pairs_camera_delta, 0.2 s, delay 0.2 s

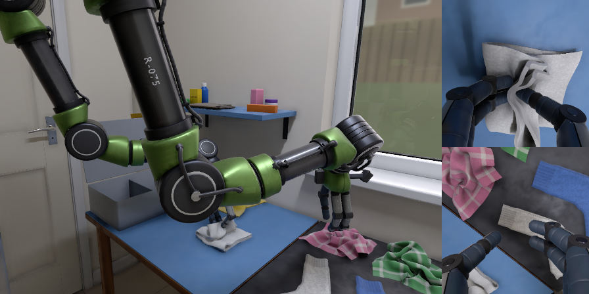R 272 179 679, 4 96 29, 8 28 -96, 35, tips 0 -26 146, 12 26 147, -12 25 147. L 2 248 885, 3 98 19, 70 11 -71, 4, tips 0 9 141, 12 -11 144, -12 -12 144. Base. Camera 467, 1 -98 -22

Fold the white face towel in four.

R: position x=+0 y=+0 z=+0 grip=+1 thumb thumb_x=+0 thumb_y=-1 thumb_z=+0 index index_x=+0 index_y=+1 index_z=+0 middle middle_x=+0 middle_y=+0 middle_z=+0 | L: position x=+3 y=+2 z=-3 rotation rx=-0.1 ry=+0.0 rz=-0.1 grip=-4 thumb thumb_x=+0 thumb_y=-18 thumb_z=-10 index index_x=+0 index_y=+18 index_z=-8 middle middle_x=+0 middle_y=+18 middle_z=-8 | base forward=+0 left=+0 turn_left=+0.0
